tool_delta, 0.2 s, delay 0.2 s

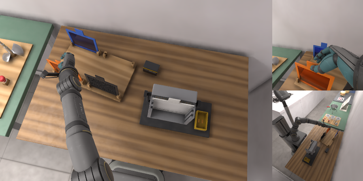R -307 751 411, -61 72 32, 37 -9 92, 19, tips 13 23 105, 18 55 106, 3 55 105. Base. Camera 923, 0 94 35, 100 0 0

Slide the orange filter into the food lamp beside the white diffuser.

R497500505500500500495t500504500i500495500m500497500 B500500500
